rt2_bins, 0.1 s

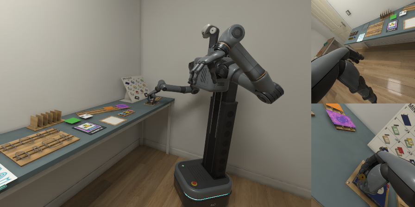R 406 -452 837, -1 0 -100, 83 -56 -1, 20, tips 17 29 122, 25 64 123, 6 67 124, -14 43 56. L 385 468 1175, 0 0 -100, -100 0 0, 96, tips 17 13 122, 29 -106 123, 6 -107 125, -18 -107 121. Base. Camera 764 1084 1257, -25 -93 -27, -97 25 3

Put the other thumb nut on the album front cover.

0 128 128 128 128 128 168 203 128 128 128 128 128 128 128 128 128 128 128 128 128 128 128 128 128 128 0 128 128 128 128 128 128 128 128 128 128 128 128 128 128 128
